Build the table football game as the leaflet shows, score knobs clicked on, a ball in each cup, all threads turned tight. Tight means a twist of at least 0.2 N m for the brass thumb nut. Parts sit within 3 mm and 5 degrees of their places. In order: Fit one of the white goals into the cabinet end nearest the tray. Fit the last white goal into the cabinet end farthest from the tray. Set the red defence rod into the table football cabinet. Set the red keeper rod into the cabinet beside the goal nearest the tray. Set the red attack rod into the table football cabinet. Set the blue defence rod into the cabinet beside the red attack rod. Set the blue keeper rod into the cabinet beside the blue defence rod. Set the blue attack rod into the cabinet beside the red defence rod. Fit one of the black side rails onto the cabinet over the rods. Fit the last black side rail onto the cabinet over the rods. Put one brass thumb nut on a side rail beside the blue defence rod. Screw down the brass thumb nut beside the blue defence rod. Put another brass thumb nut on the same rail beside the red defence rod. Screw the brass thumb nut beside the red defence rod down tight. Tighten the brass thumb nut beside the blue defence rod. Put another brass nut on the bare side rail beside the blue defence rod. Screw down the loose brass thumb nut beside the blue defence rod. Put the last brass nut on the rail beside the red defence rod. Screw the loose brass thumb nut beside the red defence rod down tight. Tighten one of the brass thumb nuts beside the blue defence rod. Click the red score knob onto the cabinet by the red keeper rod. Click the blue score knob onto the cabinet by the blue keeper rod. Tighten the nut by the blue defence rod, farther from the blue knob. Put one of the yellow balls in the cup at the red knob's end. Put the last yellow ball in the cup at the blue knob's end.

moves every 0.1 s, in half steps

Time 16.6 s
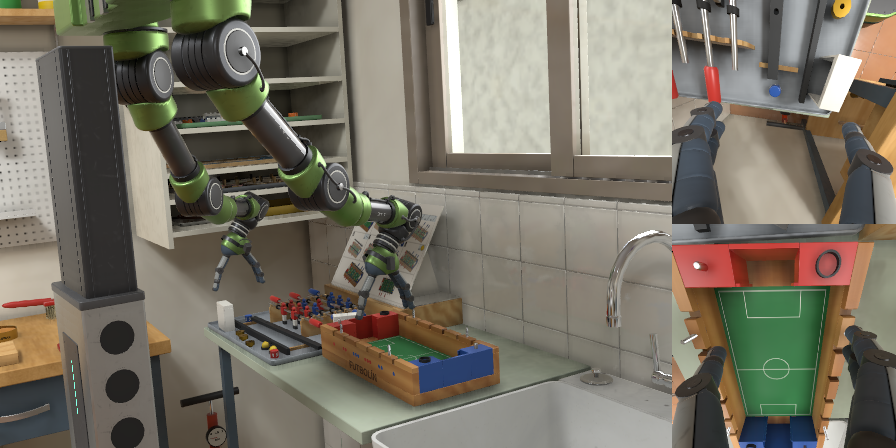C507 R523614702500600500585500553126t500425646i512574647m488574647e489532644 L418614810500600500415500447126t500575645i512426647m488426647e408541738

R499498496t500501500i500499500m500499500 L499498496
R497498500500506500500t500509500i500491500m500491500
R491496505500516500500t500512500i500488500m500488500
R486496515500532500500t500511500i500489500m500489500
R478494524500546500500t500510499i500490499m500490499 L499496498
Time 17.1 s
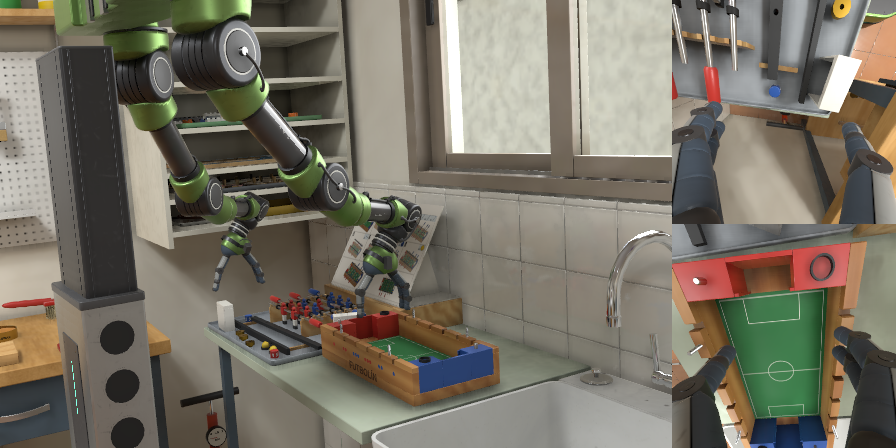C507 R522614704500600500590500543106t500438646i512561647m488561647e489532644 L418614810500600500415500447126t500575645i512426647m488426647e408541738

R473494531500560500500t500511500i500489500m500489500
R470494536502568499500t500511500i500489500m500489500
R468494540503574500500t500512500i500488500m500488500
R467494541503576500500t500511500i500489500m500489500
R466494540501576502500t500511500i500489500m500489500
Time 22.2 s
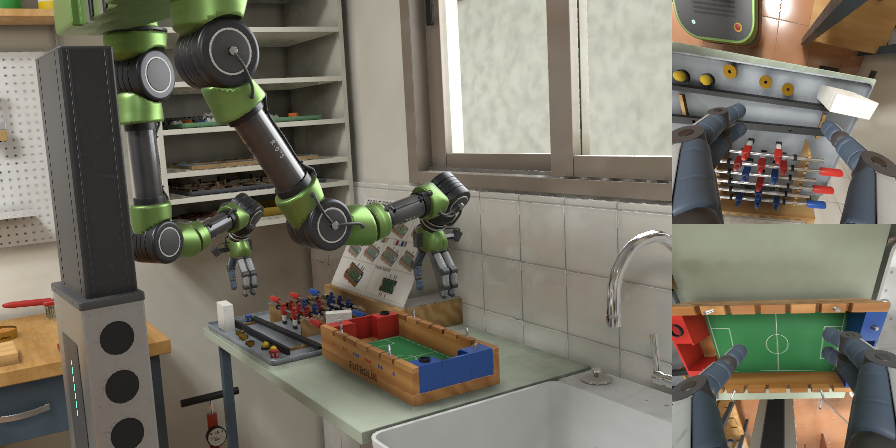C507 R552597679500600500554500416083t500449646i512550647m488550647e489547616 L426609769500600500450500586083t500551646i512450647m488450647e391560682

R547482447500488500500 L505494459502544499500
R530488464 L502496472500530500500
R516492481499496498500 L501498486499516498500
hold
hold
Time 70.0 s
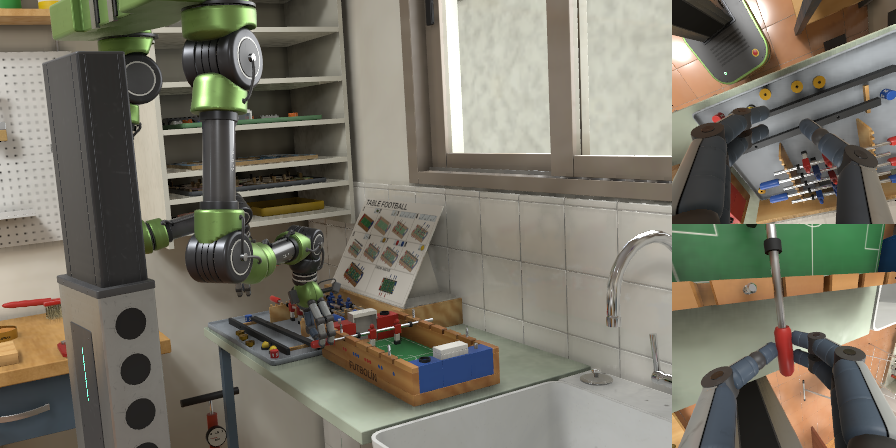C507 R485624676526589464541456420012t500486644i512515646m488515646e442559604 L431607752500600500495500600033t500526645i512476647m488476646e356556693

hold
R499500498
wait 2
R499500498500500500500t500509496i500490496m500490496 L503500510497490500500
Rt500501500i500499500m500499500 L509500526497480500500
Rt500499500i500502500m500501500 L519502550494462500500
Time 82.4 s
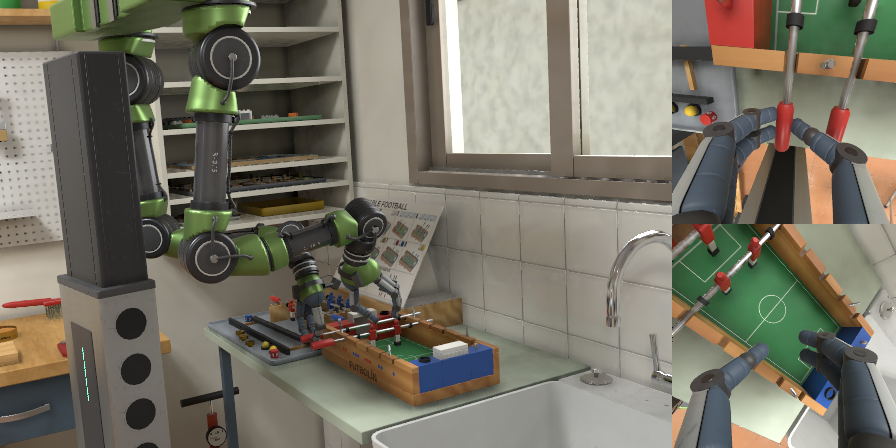C507 R521607663542589520589464473033t500474645i512524646m488525646e434559613 L479624687499599513546512412012t500515644i512486646m488486646e386560706

L499506498
L497502500
hold
hold
R501498486500508503500 Lt500486495i500514494m500513495
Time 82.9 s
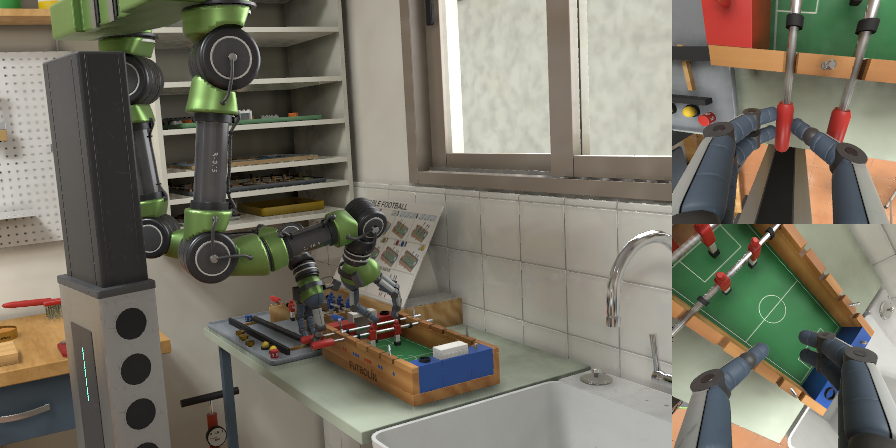C507 R521607663542589520589464473033t500474645i512524646m488525646e434559613 L479625687499599513546512412012t500515644i512486646m488486646e386560706

R507498471500520506500 Lt500495498i500505498m500505498
R513498444501536510500 Lt500501500i500499500m500499500
R519498423500552513500 L497496500t500502500i500498500m500498500
R522498405503562516500 L497482500t500503500i500497500m500497500
R525498397504568517500 L496468501t500503500i500496500m500496500
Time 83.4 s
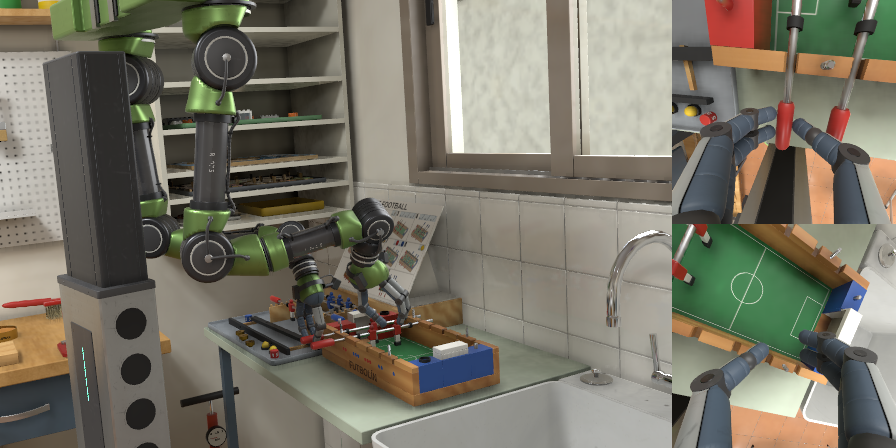C507 R525607648538592508579472445033t500474645i512524646m488525646e433559616 L479623687499599513546512412018t500518645i512483646m488483646e385560706

R527498393504572517500 L493454511500504500500t500506500i500494500m500494500
R526498391506574519500 L491450526501510502500
R527498390507574518500 L484454558503520503500t500505500i500495500m500495500
R526498391510572515500 L475464587505530503500t500503501
R525498397510566512500 L469474611508538503500
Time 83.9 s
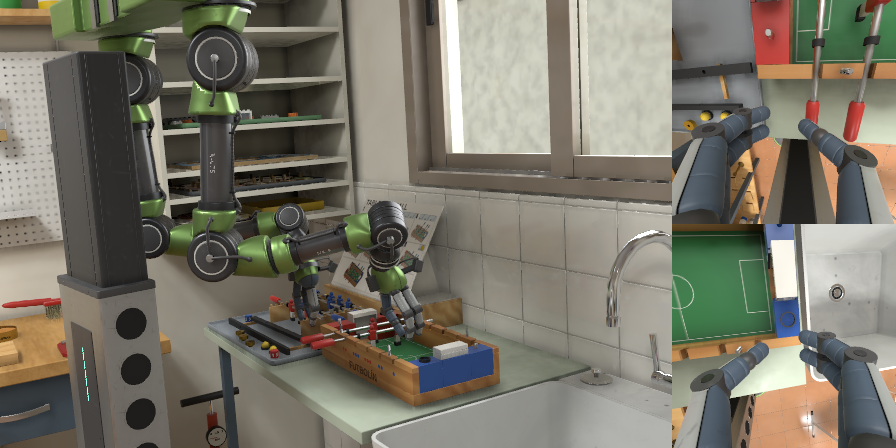C507 R531607625526596496541485410033t500474645i512524646m488525646e437559621 L476614698500599515534514407031t500525645i512476646m488476646e384560707

R521498408511560509500 L465482622510542505500
R516498429508546506500 L464486628511542504500
R510498450505532506500 L463492632513544502500
R504498473503518503500 L461494630515546495500
L460498632518546490500
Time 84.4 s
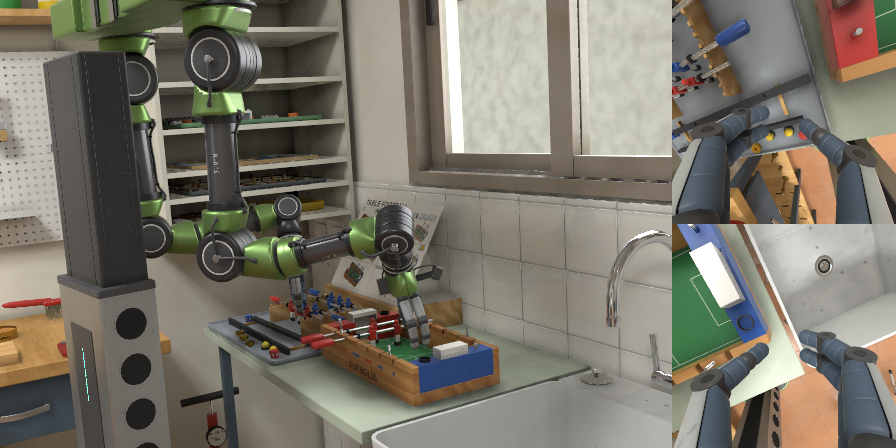C507 R534607612520598495515492401033t500474645i512524646m488525646e443560621 L469612726506597522503522402032t500525646i512476646m488476646e382560707

R497498497 L459498630522548486500
L459500630527548485500
L460500632529546488500
L461502630528544492500
L463500632529542497500
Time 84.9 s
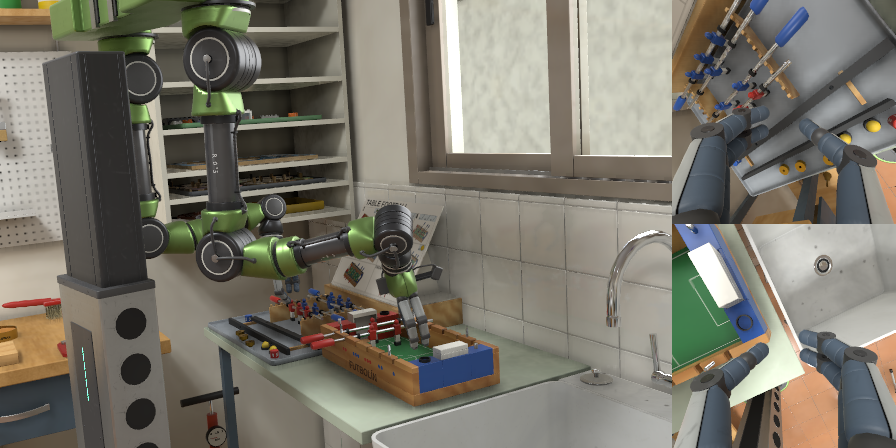C507 R534607612520598495514492401033t500474645i512524646m488525646e443560621 L461612754525591534473540412032t500525646i512476646m488476646e378560705

L463500632526542499500
L463500632524540503500
L463502632521538506500
L462502635519536507500
L462504635515536508500
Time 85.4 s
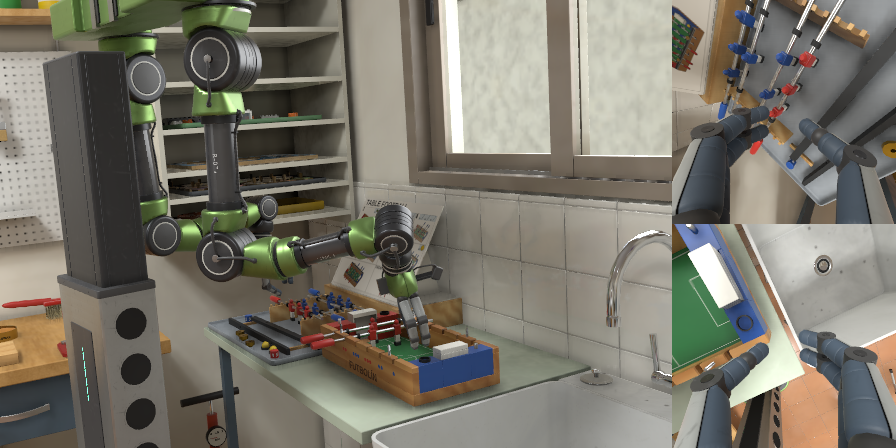C507 R534607612520598495514492401033t500474645i512524646m488525646e443560621 L453612783534586538449551431032t500525646i512476646m488476646e384560710

L462504635509536508500
L464506633503538510500
L464512633499540511500
L466516626496540511500
L470524607494536508500
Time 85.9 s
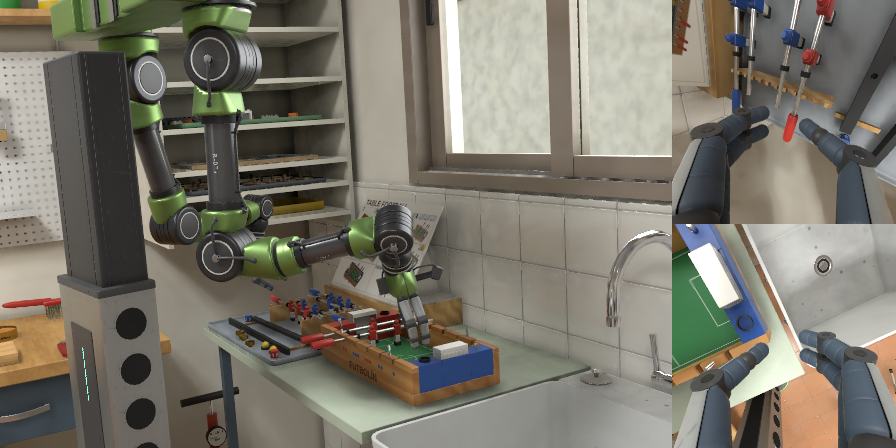C507 R534607612520598495514492401033t500474645i512524646m488525646e443560621 L446615811538588528428547449032t500525646i512476646m488476646e393557727

L477528580495528504500
L483528548497518503500
L491524523
L497514505
hold
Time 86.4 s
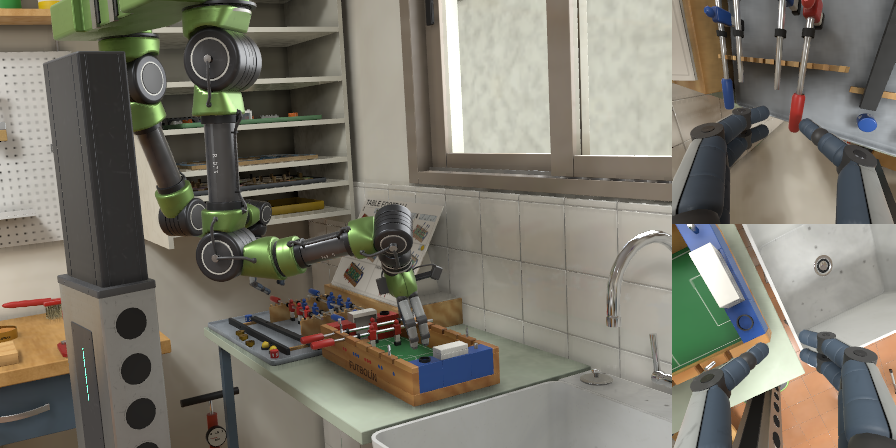C507 R534607612520598495514492401033t500474645i512524646m488525646e443560622 L443620820539590522422545456032t500525646i512476646m488476646e397553738

hold
hold
hold
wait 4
L499498496
hold
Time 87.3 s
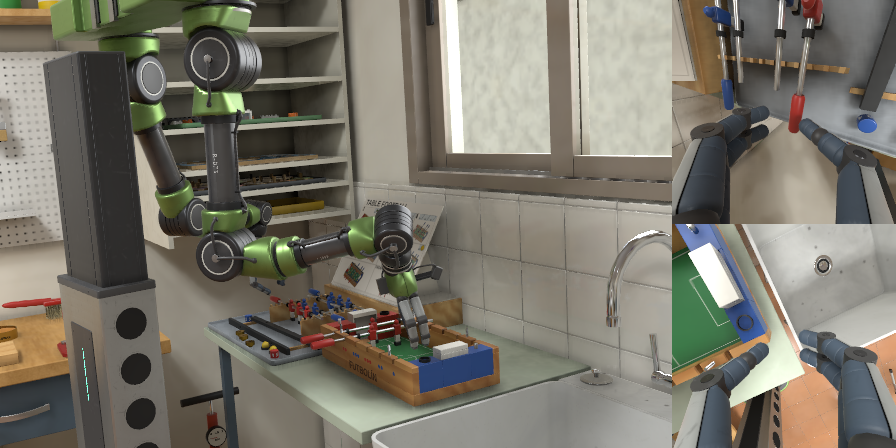C507 R534607612520598495514492401033t500474645i512524646m488525646e443560621 L443620819539590522422545456032t500525646i512476646m488476646e397553738

hold
hold
L499510498
L499522498
L497538500
